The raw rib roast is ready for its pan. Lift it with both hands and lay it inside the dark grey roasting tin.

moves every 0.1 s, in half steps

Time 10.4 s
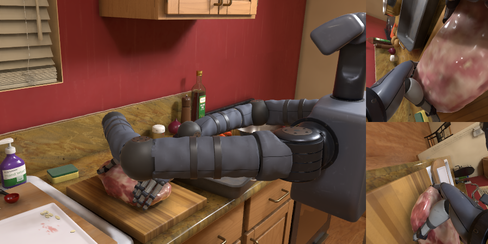C518 R480637492460591514461497408096t515476617i523609622m504612624r487611620l472602604e568588557 L450633523455588515432477431096t513534608i521395623m504406625r487402621l472403606e478578428

Rt502543508i498471507m500479503l500497502 Lt503469516r501507501
R495512509t502543507m500478502r501493502l500497501 L496502499t503466516i499521505m501517498l501502501
R493508508t502544507i497468507 L496498499t504466515l500494497
Rm500478502 L494500498t504463513i500521504m501520498r500506501
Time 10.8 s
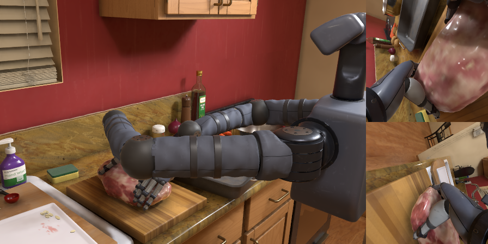C518 R480637492460591514461497408096t515478619i524610622m504611624r487610620l472598605e568588557 L450632523455588514432476431096t512522619i521400625m504409626r488405622l472400605e478578428

Rt502544506l500498501 Lt504455506i500529500m500526496r500506500l500499500
Rm500478502l500498501 Lt503454505l500499499
Rt501544505i497467506m500477501l500497501 Lt503454505i499526500
Rt501545505 Lt503454504i499525500m501524496r501506500l500497498
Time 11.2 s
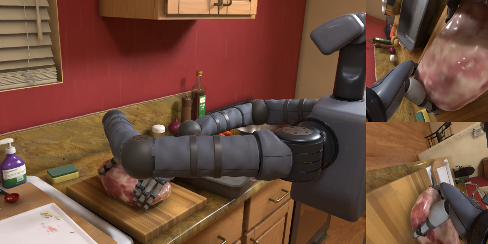C518 R480636492460591515461498408096t516480620i523608623m504611624r487610620l472598606e568588557 L449632523454588514432476431094t512517621i521405625m503412626r487405621l472398603e478578428

Ri497467505l500496502 L496502499503498497500l500497498
R493506508 L496498499
R493500508 L496492499t504455503m500524495r500507501l500498499
R494486506l500497501 L496476499t504454503
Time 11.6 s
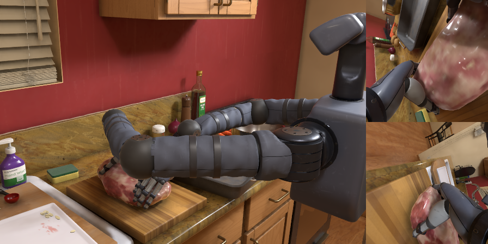C518 R480636492461591515461499408096t517481621i523605624m505611624r487611620l472598606e568588557 L449632523455588514432476431092t513516621i521406625m504413626r487405621l472395601e478578428

R494468506 L499460497
R496448507t499543503l500497501 L502442501t502451503i500528499m501527495
R502432507m499476501l501500500e502482507 L510428503e501470498
R515422513e508462520 L523416507t502451503i500528499e500464500
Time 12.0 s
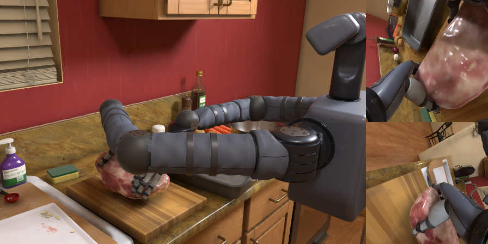C518 R479627493462591516461500408096t519483621i524605624m506611624r487610620l472596607e568584557 L448623523455588514432476431089t514516621i521408625m504416627r487407622l472395601e478574428

R527422519 L534414513t502449503i499528498m501526494r500506500e501466504
R529428522l500497501 L536426518t502449504
R526444523 L532440517t502448504r500506500
R515464518l500499501 L522460509m500524494r500506500
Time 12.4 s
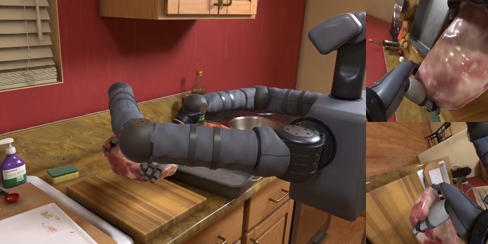C518 R485616496462591516461500408096t519484622i524605624m506612624r488610620l472595607e571577563 L454612527455588514432476431088t514517621i520410624m504419627r487408621l472395601e478569430

R506478508l500501500 L512474502
R501484503 Lr501507500
Rl500498501
Rt498541502 L507482498
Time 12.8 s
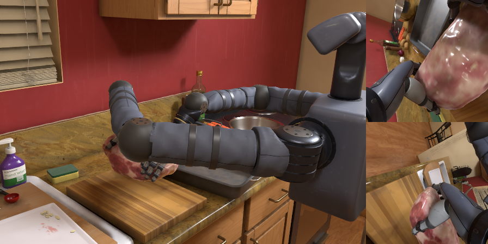C518 R485616496462591516461500408096t519484622i524605624m506612624r487610620l472595607e571576563 L454611527455588514432477430088t514517621i520411624m504419627r487409621l472395601e478568430

Rl500499500 L508482501
R509486511 L515482505
R520486517l500501500 L524482510
R537486529497502503500 L542482520503498499500
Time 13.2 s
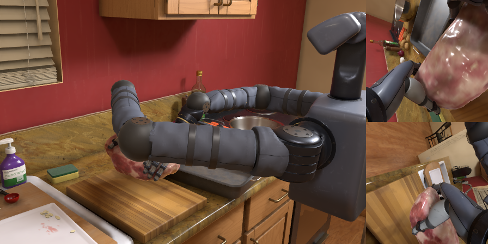C518 R488616498462591516461500408096t519485622i524605624m506612624r487610620l472595607e573576565 L457611528455588514432477430087t515517621i520411624m504420627r487409621l472395601e478568431

R555486539497500503500 L557482531
R570484550t498543502i497468503m498473501l500499500 L573482542503498499500e503484524
R580484557497500503500 L583482548504496499500e504480535
R584486560497500503500l500498501 L587480551504496501500r500507500e505482535
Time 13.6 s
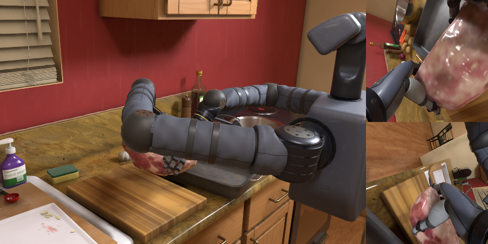C518 R503616508461591515463500407096t519485622i524604624m506612624r488610620l472595607e584577577 L471611538455588513434476429087t515517621i520411624m504420627r487409621l472395601e479566437

R584486560497500503500t498544502m498472501 L587482549503496499500e507486544
R582486558497500503500 L587484549503496499500e509484549
R580486557497500503500 L585484548504496499500e512480548
R580486557497500503500l500498501 L583482548504496499500
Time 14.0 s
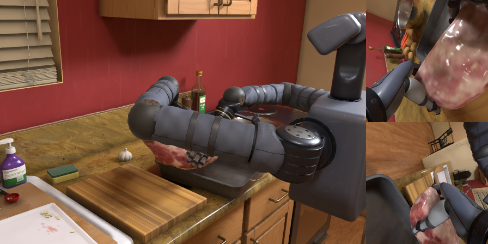C518 R520616520461591514466500406096t519485622i524604624m506611624r488610620l472594607e602578588 L487611549454588511436476427087t515517621i520411624m503420627r487410621l472395601e481563448

R578488557497498503500 L583484548503496499500
R577492554l500497501 L582488545503496497500
R573494553497500501500 L578492544505496497500
R568498549497500501500l500498501e598498517 L571496540504496499500
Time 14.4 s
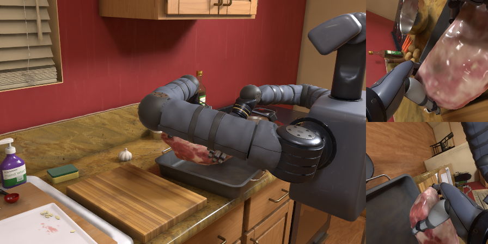C518 R537617531461591513469500405096t519485622i524604624m506611624r487610620l472594607e623580594 L503612559454588510439476425087t515517621i520411624m503420627r487410621l472395601e485561460

R562504543497500503500l501499500e590502508 L567500534
R551504537497500503500 L558500529504498499500
R541506530l500498501 L547502524
R527502521l500501500 L533500515503498497500
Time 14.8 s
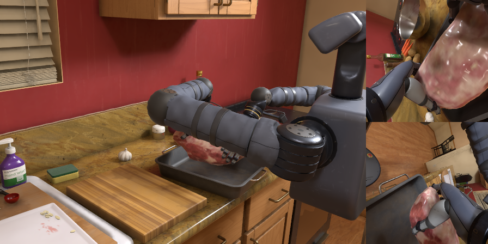C518 R548621539460591512471499404096t519485622i524603624m506611624r488610620l472593608e639581595 L513616565453588509440476424087t515517621i520411624m503420627r487410621l472395601e490561470

R515498511497502501500 L522496505
R504492506l500498501 L511490499
Rl500497501 L508486496504500499500
hold
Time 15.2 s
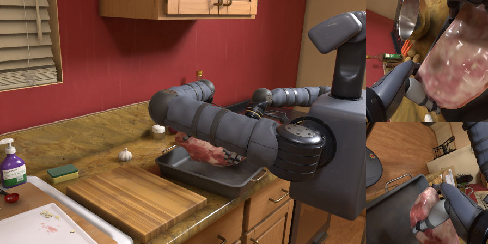C518 R549622539461591512471500404096t519485622i524603624m506611624r487610620l472594608e641582595 L514617566454588509441476423087t515517621i520411624m503420627r487410621l472395601e491562472

Rl500498501
R499488502l501500500
R498498499 L508496496
R497512497496506505500l500498501 L508510494503502499500e497504495
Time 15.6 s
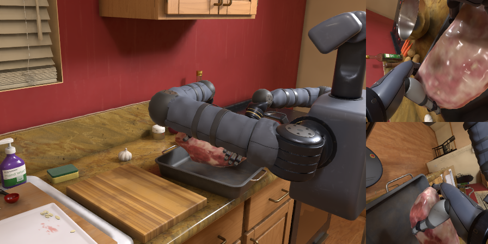C518 R549623539461591512471500404096t519485622i524603624m506611624r488610620l472594607e641582595 L514618566453588509440476423086t515517621i520411624m503420627r487410621l472395601e490562472

R497528495 L508526494e497512497
R499540497 L508536496e497516497
R498544499499504504500l501497501 L508542496
R499544502 L507540498
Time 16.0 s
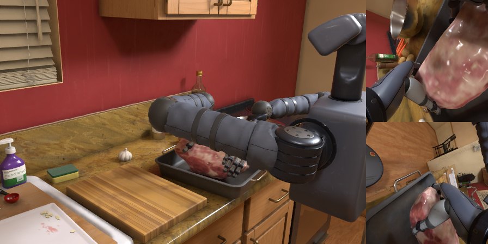C518 R549634539461591512470500404096t519485622i524603624m506611624r487610620l472594608e642587594 L514629566453588508440476424086t515517621i520411624m503420627r487410621l472395601e490567472

R497538501e508514496 L507534498
R497532501l500498501e507508498 L507530498
R498520499 L507518498
R500510500497504503500 L508508496
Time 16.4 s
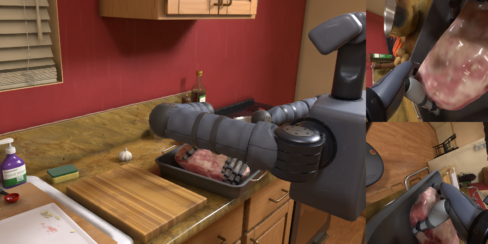C518 R549641538459591512470499405096t519485622i524603624m505611624r487610620l471594608e642590594 L515636566453588509440476424086t512517621i520412625m503420627r487410621l472395601e490571473

R499506502 L506504496
R497504503 L503502497503502497500
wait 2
Rt498543503m499474502 Lt505448505m501522494
Rt498534504i497480502m499482500r501498500l501503498 Lt504460507i501513500m501510497r501499500l500497498
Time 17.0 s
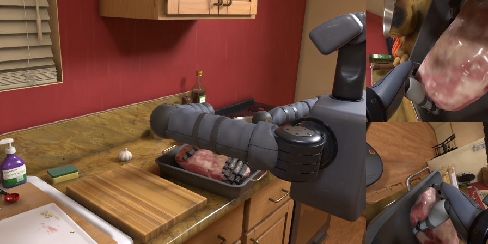C518 R549642538459590512470499405096t519485622i524603624m505611624r487610620l471594608e642591594 L515637566453588509440475424086t511517621i520412625m503420627r487410621l472395601e491572474

Rt496508502i497502498m499499496r501508495l500517490 Lt503488504i501486497m500480496r500481496l500491493
Rt502487492i497519490m499511490r501515489l499525482 Lt504510493i501466488m500458487r500467489l499486489
Rt499482488i498520488m499509491l500522484 Lt503516489i501471489m500464487r500472489
Rt494483486i499517489m500511491r500509493 Lt503518486i501475487m501475488l499492492
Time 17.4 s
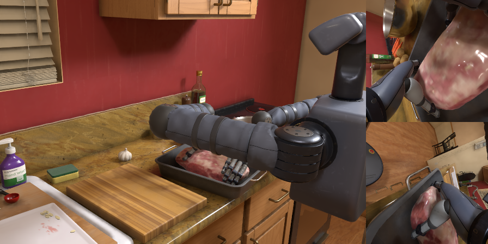C518 R549642539460591512469499405096t519478619i521616617m504619617r488621612l471612597e642591594 L515637565454588509439476424096t512521619i521388618m504390620r487384615l471383593e490572473

Rt495492492i500507495m500507495 Lt502509492i500491494m501489493r500493495
Rt498499498i500501499m500503498l499504496 L500498500t502501499i500497498m500495498
Ri500498501m500499501 Lm500499500
R500486500m500499501 L500486500r500499500
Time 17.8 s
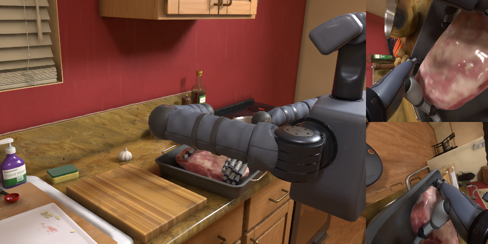C518 R548642539459591512469498405096t515466609i521627610m504627611r488627608l470622587e642591594 L515637565454588510439477424096t515533610i521373610m504373611r487373608l470378587e490572472

R500470500t500501501 L500468500
R501446498 L500446500
R501426498 L501426498
R502414501 L499414497
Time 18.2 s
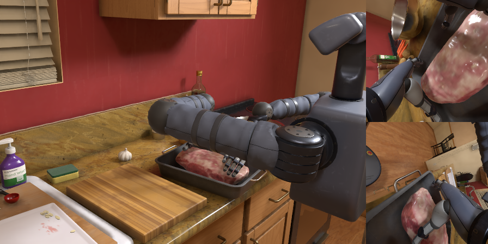C518 R548631539459591512469498405096t515467610i521626610m504627611r488627608l470622587e642586594 L515626565454588510439478424096t515533610i521374610m504373612r487373608l470378587e490567471

R506410502 L498410493e501452490
R524410512 L491410476e494450473
R543414522 L483412455e486454453
R551428525 L480428445e484462446
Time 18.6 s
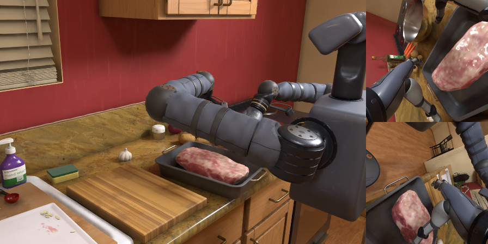C518 R552614541459591512469498405096t515467610i521626610m504627611r488627608l470622587e648578595 L514609562454588511439478424096t515533610i521374610m504373612r487373608l470378587e488557465

R550448522 L483446448e484478451
R531472514 L488472467e490488467
R510490507 L494492487e497494489
hold
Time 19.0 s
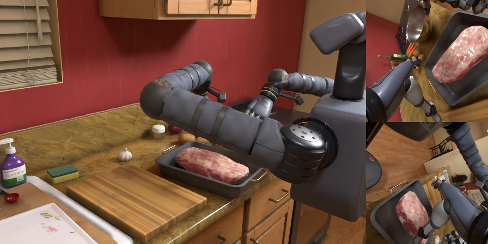C518 R561604544459590512469498405096t515467610i521626610m504627611r488627608l470622587e656575593 L511599553454588511439478424096t515533610i521374610m504373612r487373608l470378587e486553458

hold
hold
hold
hold
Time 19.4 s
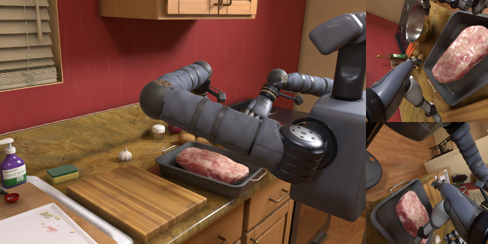C518 R561604545459591512469498405096t515467610i521626610m504627611r488627608l470622587e656576593 L511599553454588510439477424096t515533610i521374610m504373612r487373608l470378587e486553458

hold
hold
hold
hold
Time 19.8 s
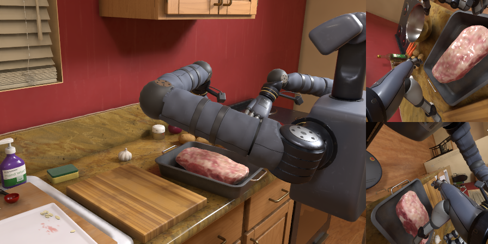C518 R561604545459591512469498405096t515467610i521626610m504627611r488627608l470622587e656576593 L510599553454588510439477424096t515533610i521374610m504373612r487373608l470378587e486553458

hold
hold
hold
hold
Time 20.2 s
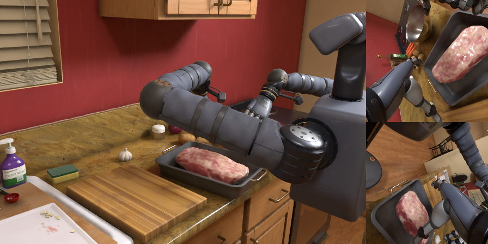C518 R561604545459591512469498405096t515467610i521626610m504627611r488627608l470622587e656576593 L511599553454588510439477424096t515533610i521374610m504373612r487373608l470378587e486553458

hold
hold
hold
hold
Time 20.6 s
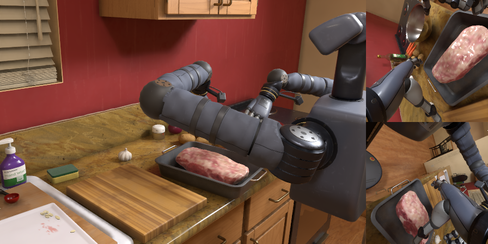C518 R561604545459591512469498405096t515467610i521626610m504627612r488627608l470622587e656576593 L511599553454588510439477424096t515533610i521374610m504373612r487373608l470378587e486553458

done
